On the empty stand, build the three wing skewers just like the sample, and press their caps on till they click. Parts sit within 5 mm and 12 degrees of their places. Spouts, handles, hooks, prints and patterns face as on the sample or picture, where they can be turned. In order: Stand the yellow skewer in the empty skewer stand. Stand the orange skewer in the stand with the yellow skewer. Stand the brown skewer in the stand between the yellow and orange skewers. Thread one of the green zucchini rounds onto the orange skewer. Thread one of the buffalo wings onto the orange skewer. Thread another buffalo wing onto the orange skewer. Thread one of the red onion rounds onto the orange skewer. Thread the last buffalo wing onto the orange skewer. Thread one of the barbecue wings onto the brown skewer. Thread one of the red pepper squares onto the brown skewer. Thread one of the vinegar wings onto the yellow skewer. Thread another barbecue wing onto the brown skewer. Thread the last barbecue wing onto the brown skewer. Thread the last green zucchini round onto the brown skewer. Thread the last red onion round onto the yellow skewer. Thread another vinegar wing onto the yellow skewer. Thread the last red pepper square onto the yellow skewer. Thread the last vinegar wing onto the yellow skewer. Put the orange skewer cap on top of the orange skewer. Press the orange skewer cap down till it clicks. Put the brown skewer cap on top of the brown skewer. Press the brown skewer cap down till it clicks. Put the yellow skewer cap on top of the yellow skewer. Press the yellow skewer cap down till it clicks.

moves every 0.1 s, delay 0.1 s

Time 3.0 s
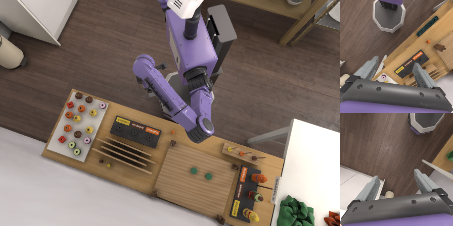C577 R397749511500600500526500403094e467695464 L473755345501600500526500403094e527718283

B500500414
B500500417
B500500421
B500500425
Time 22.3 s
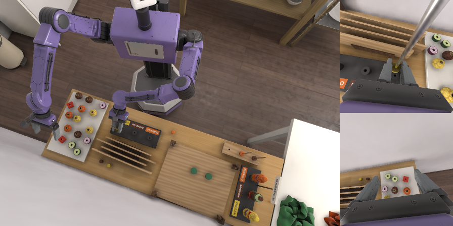C577 R352765283480579442405500532094e384694392 L425807295478571433405500531026e517740335

hold
L501501504
L501503509
L502504512
L501504513
L501503510
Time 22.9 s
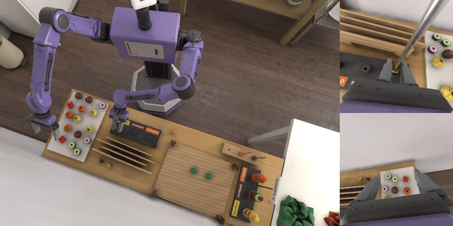C577 R352765283480579442405500532094e384694392 L426808297478571433405500531026e517739335

hold
hold
hold
hold
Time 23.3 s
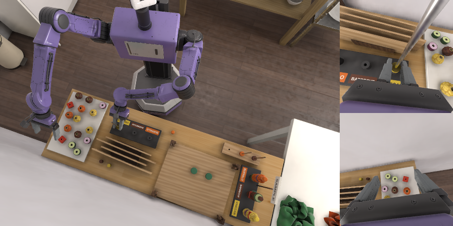C577 R352765283480579442405500532094e384694392 L426808299478571433405500531026e517739335

L500501500
L500503500
L500506500
L500507500
L500507500
L500507500
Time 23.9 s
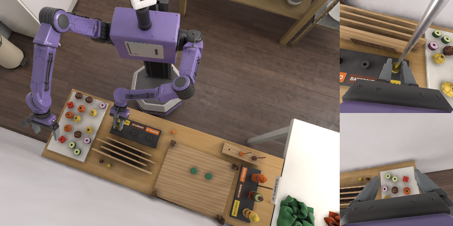C577 R352765283480579442405500532094e384694392 L426810299478571433405500531026e516740335

L501508500
L501508500
L501508500
L501508500
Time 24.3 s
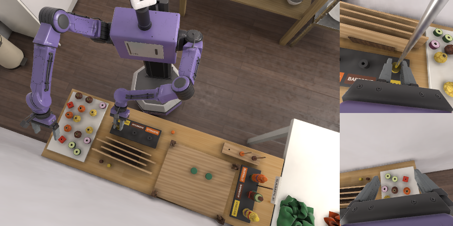C577 R352765283480579442405500532094e384694392 L426812299478571433405500531026e516741335

L501508500
L501506500
L501504500
hold
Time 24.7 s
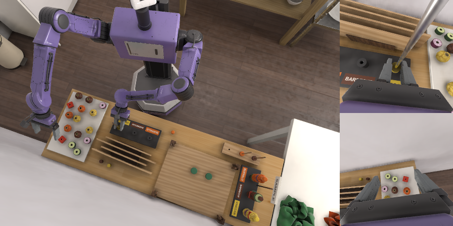C577 R352765283480579442405500532094e384694392 L426815299478571433405500531026e515743335

hold
L500500500500500500500
hold
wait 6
L500500500500500500513
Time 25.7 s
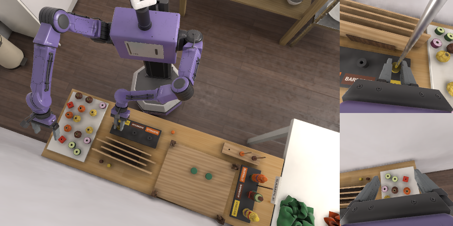C577 R352765283480579442405500532094e384694392 L426815299478571433405500531026e515743335

hold
hold
L503494506
L508484514
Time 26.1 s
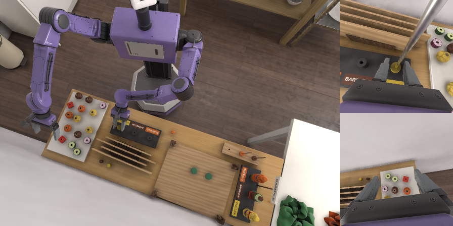C577 R352765283480579442405500532094e384694392 L426815299478571433405500531039e515743335

L521474522
L537468525500499500500
L553471521500497500500
L566479512500495499500
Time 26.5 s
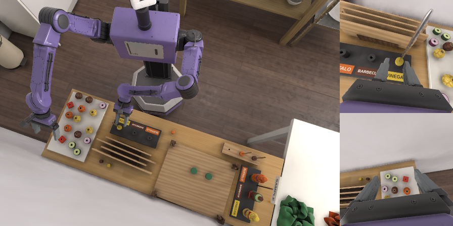C577 R351765283481579442405500532094e384694392 L433807306478570433405500531039e520737335

L573489503500494499500
L577494497500494499500
L578496495501494500500
L579497495501494500500
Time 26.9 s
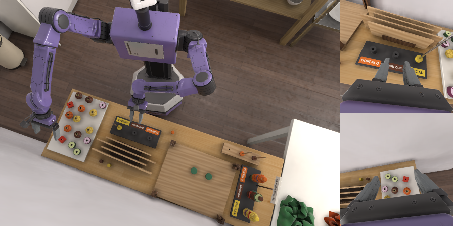C577 R352765283481579442405500532094e384694392 L455803307482570431403500526039e539731338

L579497496500494500500
L579497496500493499500
L579497495500493499500
L579497494500493499500
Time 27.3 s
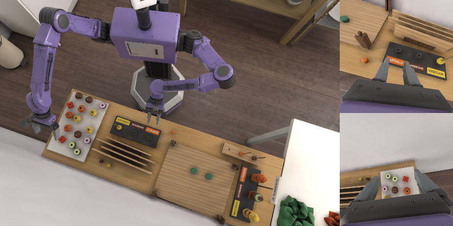C577 R352765283481579442405500532094e384694392 L480802306486570430402500520039e562731345

L578497493500494500500
L578498491500494500500
L578498489500494500500
L577498488500494499500
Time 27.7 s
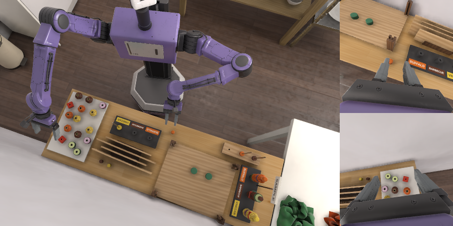C577 R352765283481579442405500532094e384694392 L504801303490570430401500513039e585736362

L577498485500494499500
L576498484500494499500
L576498481500494500500
L576498478500494500500
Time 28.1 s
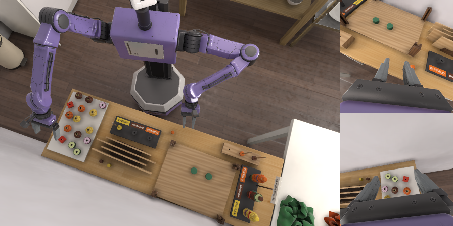C577 R352765283481579442405500532094e384694392 L528800299495570429400500507039e599752383

L576498476500493500500
L575497475500493499500
L575497475500493499500
L574497475500494499500
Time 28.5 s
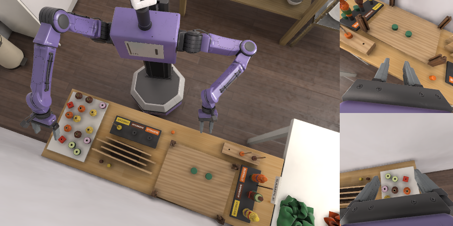C577 R352765283481579442405500532094e384694392 L552799291499571429400500501039e602766397

L574497475500494500500
L574497475500494500500
L574497474500494500500
L573498474500493500500
